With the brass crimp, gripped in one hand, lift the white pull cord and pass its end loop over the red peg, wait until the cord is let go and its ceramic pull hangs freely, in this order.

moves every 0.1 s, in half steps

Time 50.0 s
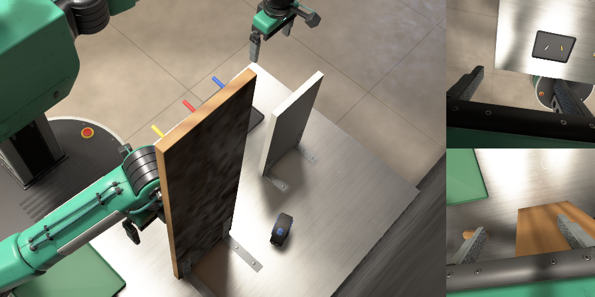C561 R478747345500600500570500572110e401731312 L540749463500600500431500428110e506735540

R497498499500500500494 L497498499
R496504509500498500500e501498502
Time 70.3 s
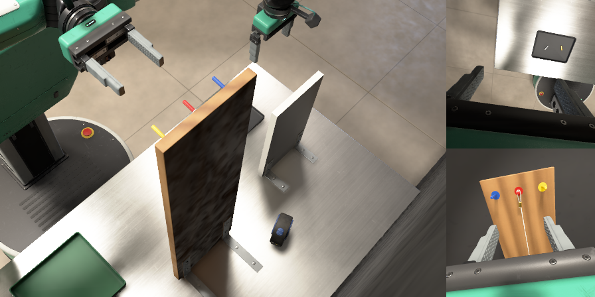C561 R476661372572500431431500428070e369651347 L540749463500600500431500428110e506735539

hold
hold
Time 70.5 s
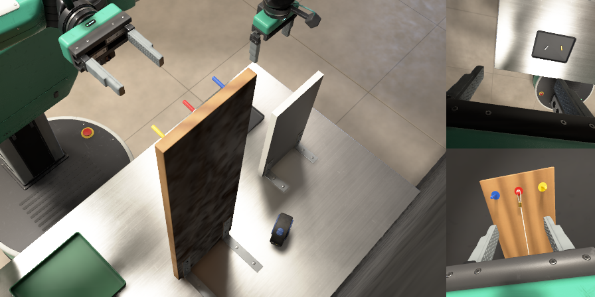C561 R476661372572500431431500428070e369651347 L540749463500600500431500428110e506735539

hold
hold
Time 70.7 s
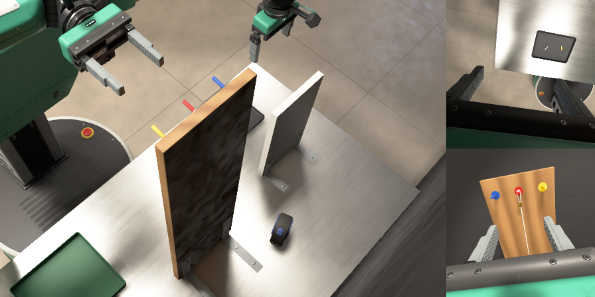C561 R476661372572500431431500428070e369651347 L540749463500600500431500428110e506735539

hold
hold
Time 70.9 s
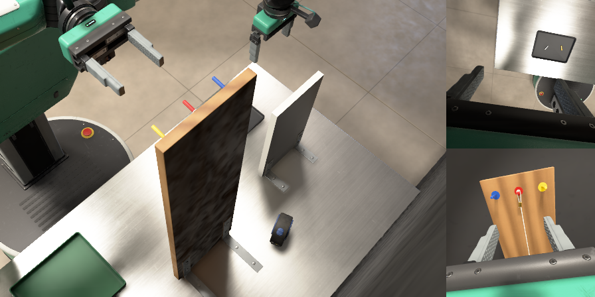C561 R476661372572500431431500428070e369651347 L540749463500600500431500428110e506735539

hold
hold
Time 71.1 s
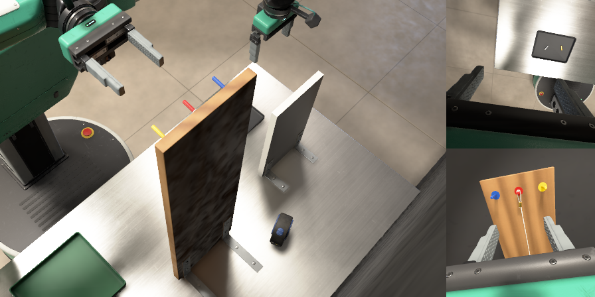C561 R476661372572500431431500428070e369651347 L540749463500600500431500428110e506735539

hold
hold
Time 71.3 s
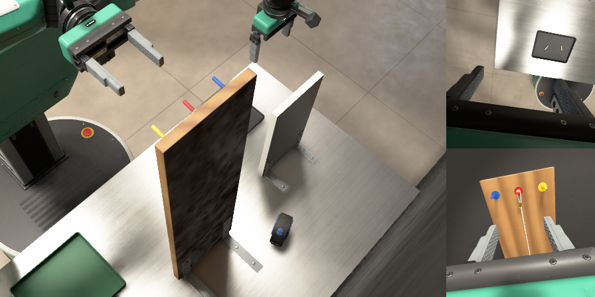C561 R476661372572500431431500428070e369651347 L540749463500600500431500428110e506735539

hold
hold
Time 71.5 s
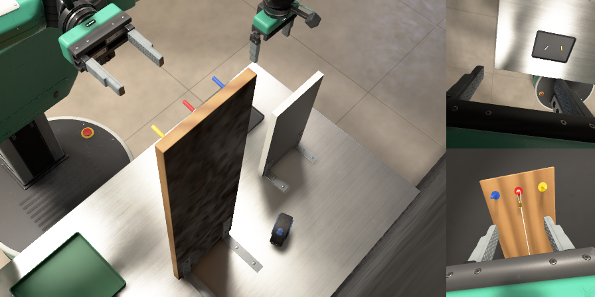C561 R476661372572500431431500428070e369651347 L540749463500600500431500428110e506735539

hold
hold
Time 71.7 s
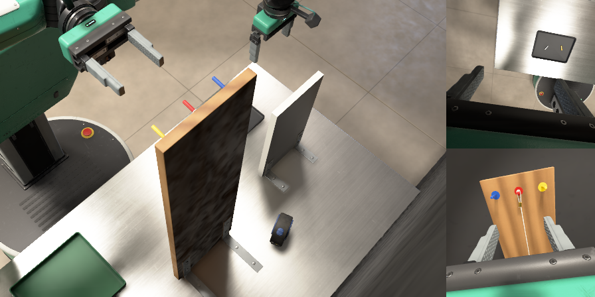C561 R476661372572500431431500428070e369651347 L540749463500600500431500428110e506735539

hold
hold
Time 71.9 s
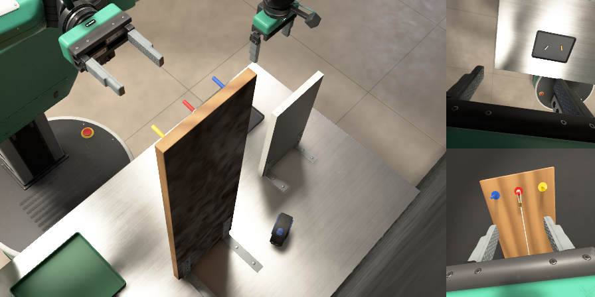C561 R476661372572500431431500428070e369651347 L540749463500600500431500428110e506735539

hold
hold
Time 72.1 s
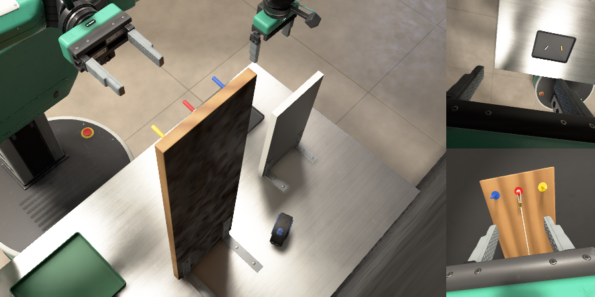C561 R476661372572500431431500428070e369651347 L540749463500600500431500428110e506735539

hold
hold
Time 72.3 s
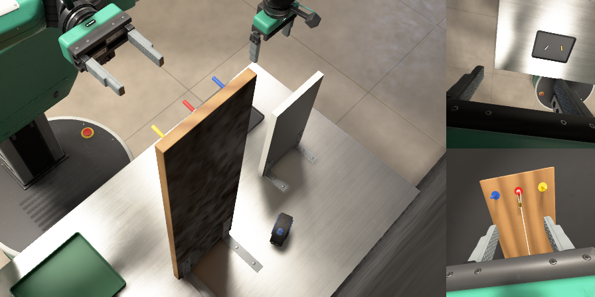C561 R476661372572500431431500428070e369651347 L540749463500600500431500428110e506735539

hold
hold
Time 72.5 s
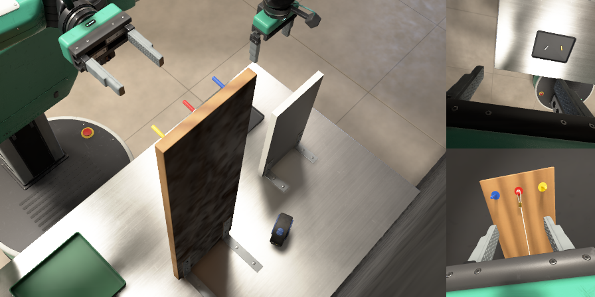C561 R476661372572500431431500428070e369651347 L540749463500600500431500428110e506735539

hold
hold
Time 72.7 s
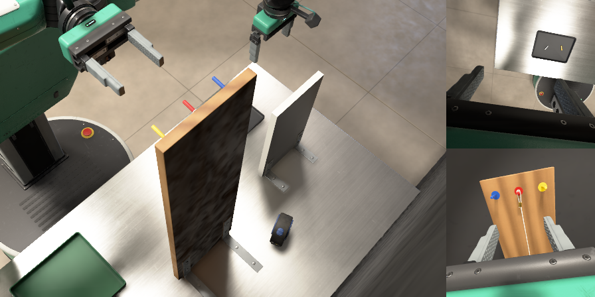C561 R476661372572500431431500428070e369651347 L540749463500600500431500428110e506735539

hold
hold
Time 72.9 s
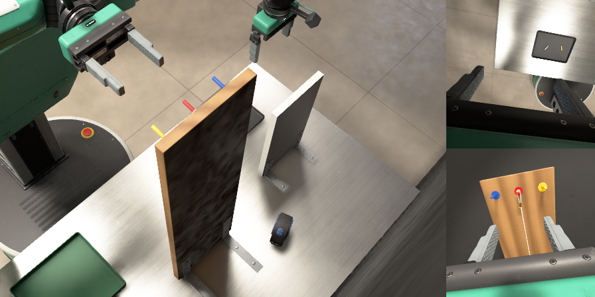C561 R476661372572500431431500428070e369651347 L540749463500600500431500428110e506735539

hold
hold
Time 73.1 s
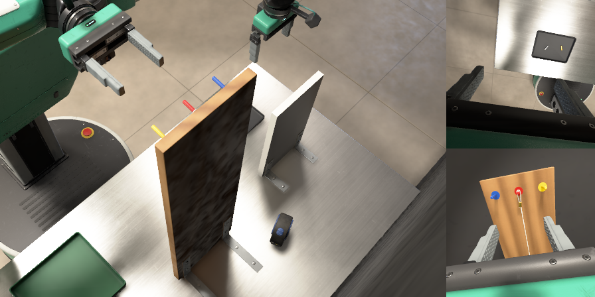C561 R476661372572500431431500428070e369651347 L540749463500600500431500428110e506735539

hold
hold
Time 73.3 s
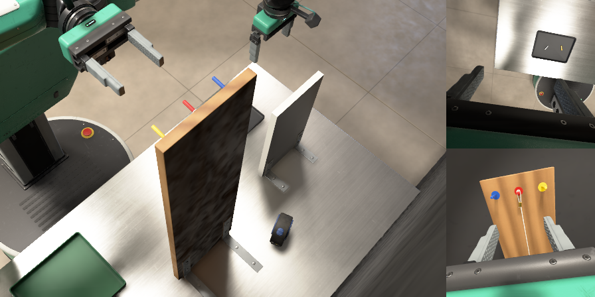C561 R476661372572500431431500428070e369651347 L540749463500600500431500428110e506735539

hold
hold
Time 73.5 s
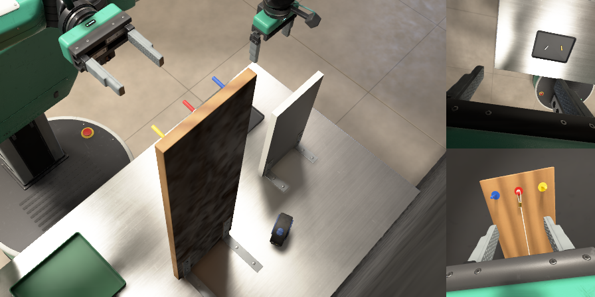C561 R476661372572500431431500428070e369651347 L540749463500600500431500428110e506735539

hold
hold
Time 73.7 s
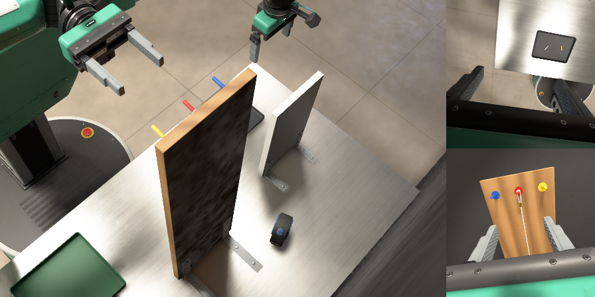C561 R476661372572500431431500428070e369651347 L540749463500600500431500428110e506735539

hold
hold
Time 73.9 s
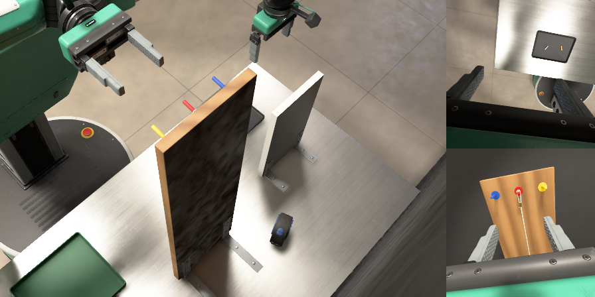C561 R476661372572500431431500428070e369651347 L540749463500600500431500428110e506735539

hold
hold
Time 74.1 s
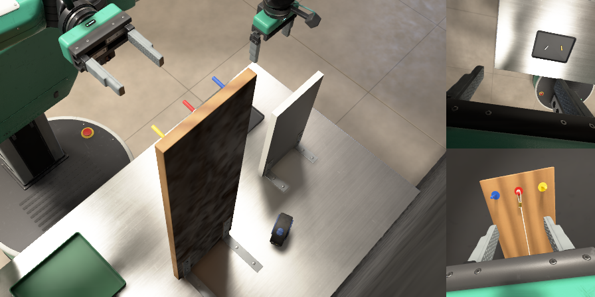C561 R476661372572500431431500428070e369651347 L540749463500600500431500428110e506735539

hold
hold
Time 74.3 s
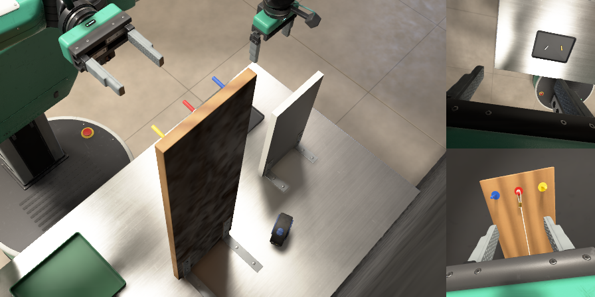C561 R476661372572500431431500428070e369651347 L540749463500600500431500428110e506735539

hold
hold
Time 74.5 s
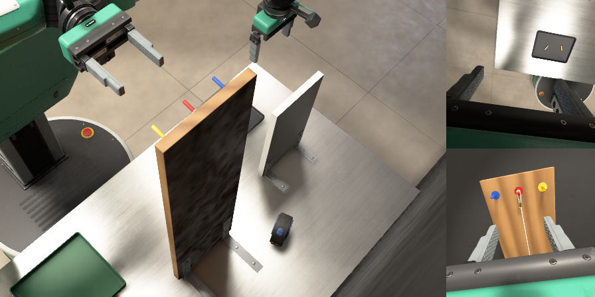C561 R476661372572500431431500428070e369651347 L540749463500600500431500428110e506735539

hold
hold
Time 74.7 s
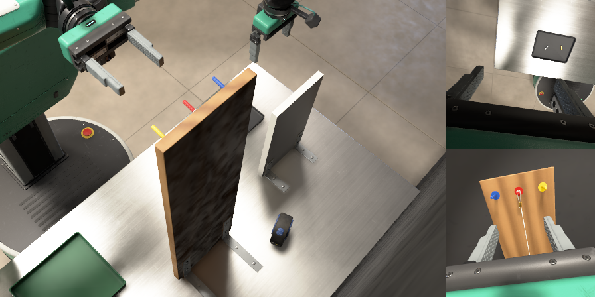C561 R476661372572500431431500428070e369651347 L540749463500600500431500428110e506735539

hold
hold
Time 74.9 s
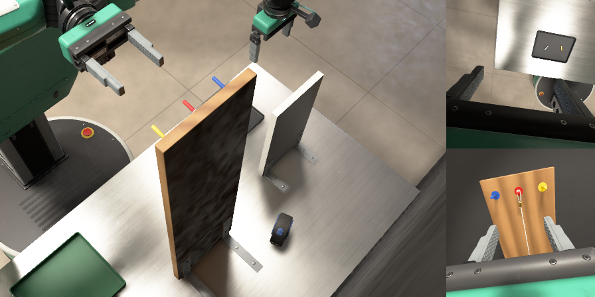C561 R476661372572500431431500428070e369651347 L540749463500600500431500428110e506735539

hold
hold
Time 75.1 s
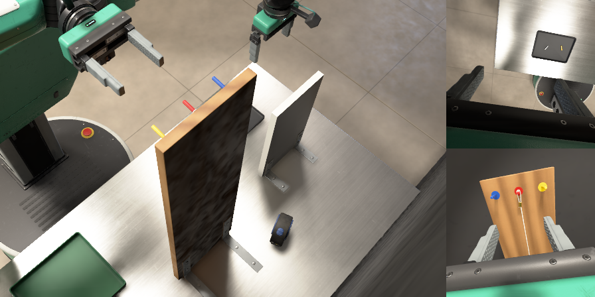C561 R476661372572500431431500428070e369651347 L540749463500600500431500428110e506735539

hold
hold
